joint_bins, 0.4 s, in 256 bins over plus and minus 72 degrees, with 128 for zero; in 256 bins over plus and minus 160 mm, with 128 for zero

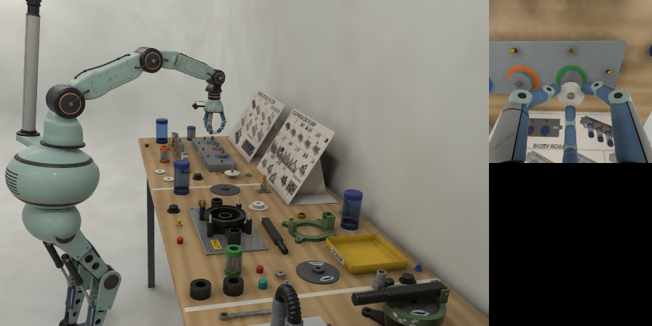R joints 8 54 49 1 71 -39, 652 -89 101, -1 -1 -100, 86 51 -1, 38, tips 0 -26 147, 24 13 146, -24 13 146. Torso joints 289. Base. Camera -811 -1753 641, 68 67 -30, 71 -70 5

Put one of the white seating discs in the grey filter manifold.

128 128 128 128 127 128 42 128 128 128 128 128 128 129 129 128 128 128 128 128
